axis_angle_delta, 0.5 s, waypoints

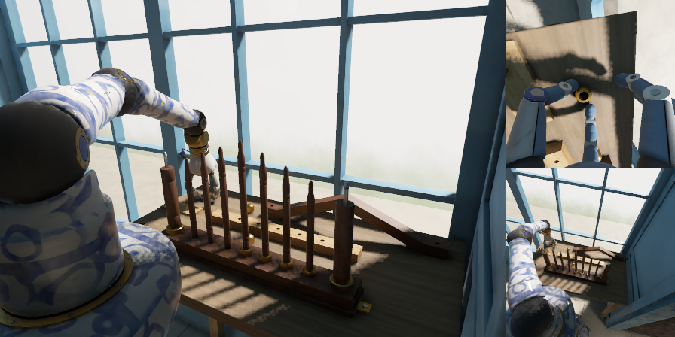R 669 289 24, 20 7 -98, 76 -65 11, 57, tips 0 -31 147, 43 25 147, -26 15 147. Base. Camera -115 -400 473, 79 51 -34, 53 -85 -4

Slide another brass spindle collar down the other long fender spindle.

position: 0.0 0.0 -0.5; rotation: 0.48 -0.87 0.13 0.1; gripper: 4.1; thumb: 0.0 0.6 -0.2; index: -1.5 -0.8 -0.2; middle: 0.7 -0.4 -0.3
base: 0.1 0.0 0.0
